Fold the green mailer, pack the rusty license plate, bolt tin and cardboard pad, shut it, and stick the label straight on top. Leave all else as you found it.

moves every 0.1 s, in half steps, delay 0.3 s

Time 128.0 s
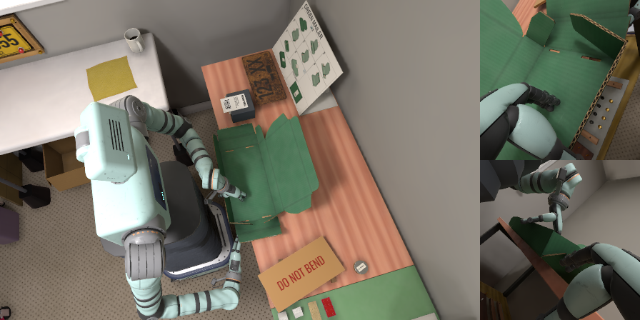C567 R477840303517565574514424563081t513491604i517588605m504587605e406798246 L470831350481598503402481510081t513510603i518411604m503409605e421796416

R517474534500494500500t500519503i500490502m500493501 L502520515501536513500m503498502
R520470526498488501500t501524500i500487500m500492500 L499520516501536513500t498499500m503499502
R522466519496482501500t501514499i500494500 L499520516501536513500
R521464512496478501500t501516496i500492498m500495499 L501520517503536513500t498497500m503501502
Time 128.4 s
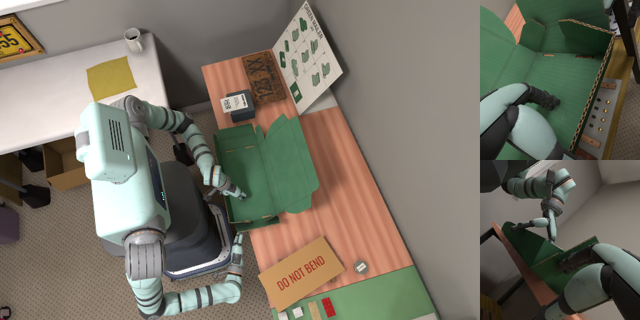C567 R479834310515564575512423563061t513505607i517576608m504581605e408799247 L470831352482598507406481529081t514510603i518411604m504408605e423792423

R521464512496478501500t499489498i500500497m500493500 L499520516503534511500t498497500m503502502
R521468514498478501500t499485499i501506498m500498500 L499520512503522511500t497497500m503503502
R517472519500476500500t499494500i501498499m500489500 Lt497497501m503504503
R516478525500478500500t500496499i500502500m499497500 Lm503505503
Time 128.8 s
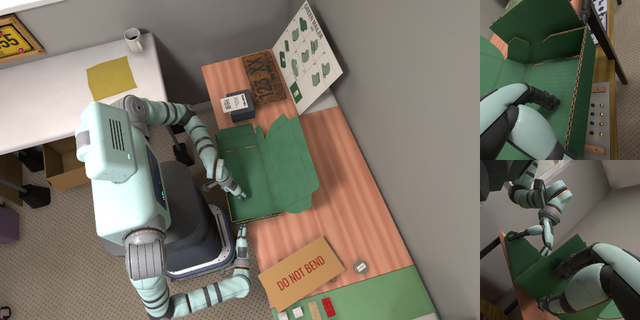C567 R482828313506566575505425566033t514523606i517565608m504572605e416798243 L471831355484598511415481550081t514509603i518411604m504406605e425789428

R515486527500480500500t500498499i500504500m500501500 Lt497497500m503506503
R513494529500482500500t500493500i500511500m500508500 Lm503507503
R508498529500486500500t500495500i500512500m500507500 Lt498498500
R504502530504492501500i500513500m500506500 Lm503508502
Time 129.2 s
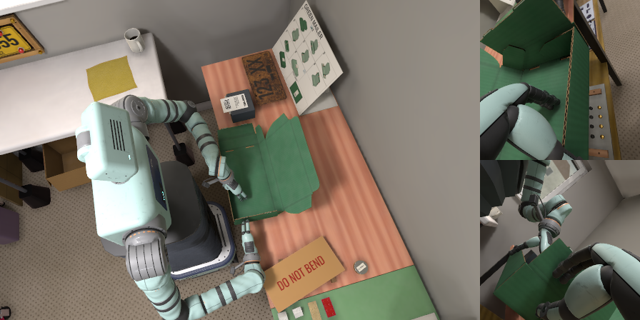C567 R486822317493567574493425566035t513514605i518562605m504563605e429797241 L471831356486598512420481557081t513507603i518411604m504406605e426787430

R499506533506498502500t500501500m500503501 Lm503508502
R498508531498500499500t500501500 Lm503509502
R498508522486500498500i500499500 Lt499498500
R497508518474500495500i500495500m499503501 Lm503510503
